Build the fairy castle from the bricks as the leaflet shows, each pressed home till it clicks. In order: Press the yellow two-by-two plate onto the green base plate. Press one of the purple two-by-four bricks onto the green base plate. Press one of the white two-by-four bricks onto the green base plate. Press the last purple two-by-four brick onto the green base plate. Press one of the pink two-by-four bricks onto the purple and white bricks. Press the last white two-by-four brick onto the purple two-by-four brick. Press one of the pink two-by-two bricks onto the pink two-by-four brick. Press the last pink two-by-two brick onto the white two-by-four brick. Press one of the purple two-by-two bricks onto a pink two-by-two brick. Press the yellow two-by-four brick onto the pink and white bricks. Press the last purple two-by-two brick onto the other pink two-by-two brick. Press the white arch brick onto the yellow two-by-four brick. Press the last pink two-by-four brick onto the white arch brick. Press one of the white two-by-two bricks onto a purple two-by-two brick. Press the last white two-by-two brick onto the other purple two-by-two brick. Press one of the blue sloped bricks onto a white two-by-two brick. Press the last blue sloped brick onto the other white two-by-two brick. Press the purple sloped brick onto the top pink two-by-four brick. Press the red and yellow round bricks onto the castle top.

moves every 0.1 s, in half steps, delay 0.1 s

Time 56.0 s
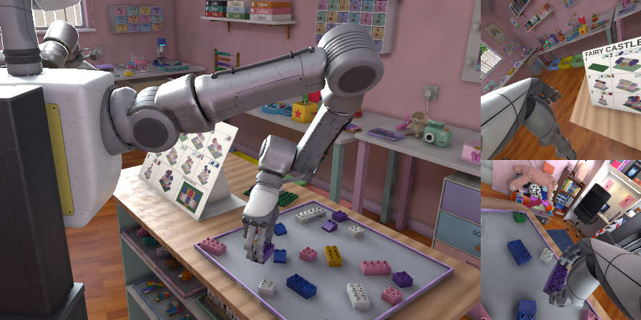C521 R510639473500600500455500411057t513514634i526587635m507587635r489546561e546526449 L381578583500600500490500401104t509510633i525388635m506387635r489387631e291549556

R519482598500504500500t504546486
R521492607500506500500t504546486
R522498611502506499500t504546486e516574551
R522500611502506499500t504546486e512572559
R522500611500506497500t504546486
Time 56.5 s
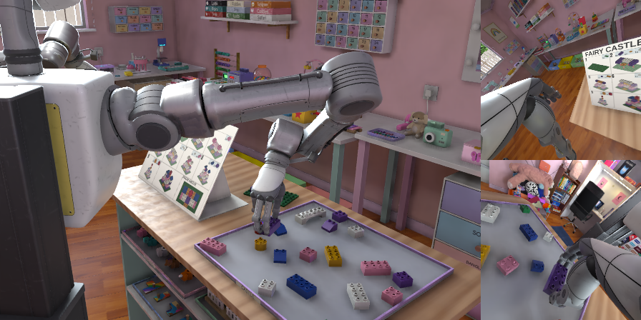C521 R516636500499600500450499413057t513514634i526587635m507587635r489546561e549539457 L381578583500600500490500401104t509510633i525388635m506387635r489387631e291549556

R521500610500506497500t504546486
R521500610502504499500t504546486
R522500611502504499500t504546486
R522500611502506499500t504546486m499475493
R522500611502506496500t504546486
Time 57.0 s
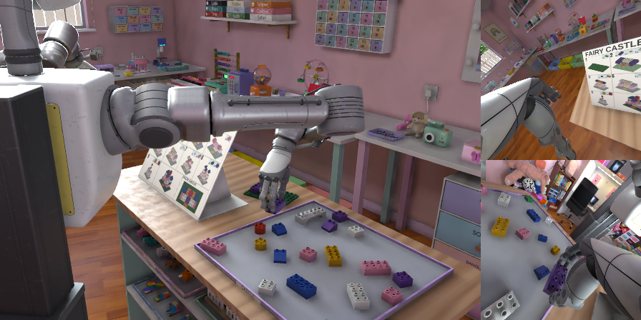C521 R522636529499600499446498416057t513514634i526587635m507587635r489546561e549556474 L381578583500600500490500401104t509510633i525388635m506387635r489387631e291549556

R523500610502506496500t504546486
R522502611t504546486
R521508607502504499500t504546486
R520516603503506498500t504546486
R518522587502506496500t504546486
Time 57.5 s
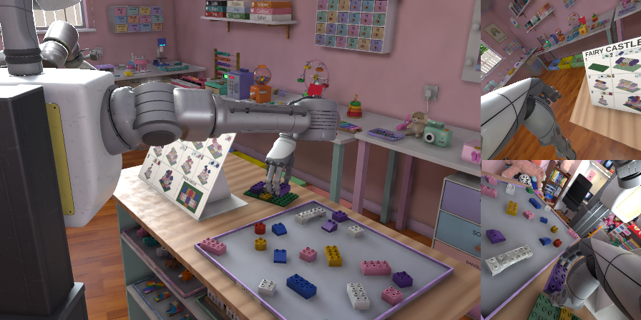C521 R528637558498600499442498419057t513514634i526587635m507587635r489546561e541568498 L381578583500600500490500401104t509510633i525388635m506387635r489387631e291549556

R512524569t504546486
R508518544t504546486
R504510525502500496500t504546486
R502504509t503546486
R500502503t503546486
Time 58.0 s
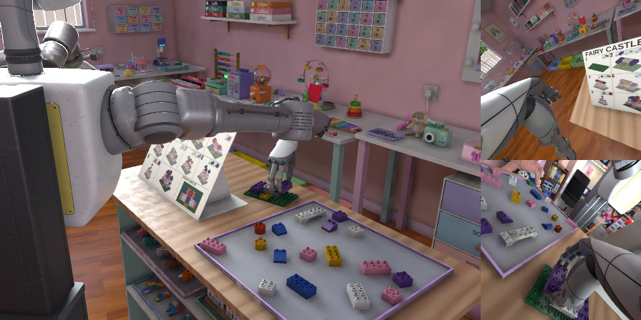C521 R531642572499600499440499420057t513513634i526587635m507587635r489546561e529573515 L381578583500600500490500401104t509510633i525388635m506387635r489387631e291549556

Rt503546486
Rt503546486
Rt503546486
Rt503546486
Rt503546486
Rt503546486
R498496497t503546486
R496496495t503546486
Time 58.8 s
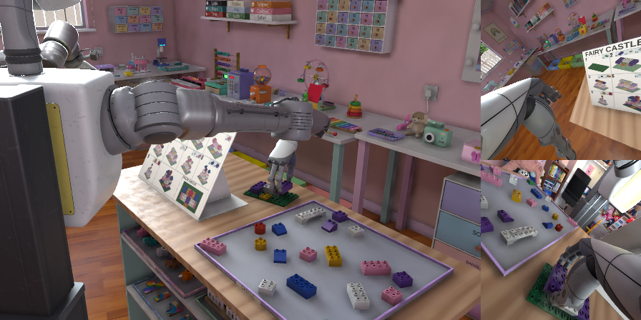C521 R532643573500600500440500420057t513513634i526587635m507587635r489546561e529573516 L381578583500600500490500401104t509510633i525388635m506387635r489387631e291549556

Rt503546486
Rt503546486
Rt503546486
Rt503546486
R499500498t503546486
R502506499500498500500t503546486
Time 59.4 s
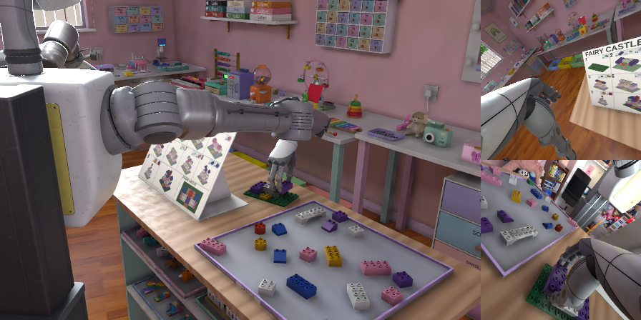C521 R531643572500600500440500420057t513513634i526587635m507587635r489546561e529573516 L381578583500600500490500401104t509510633i525388635m506387635r489387631e291549556

R503512498t503546486
R500518497t503546486
R496518498t503546486
R494516499t503546486
R494510499t503546486
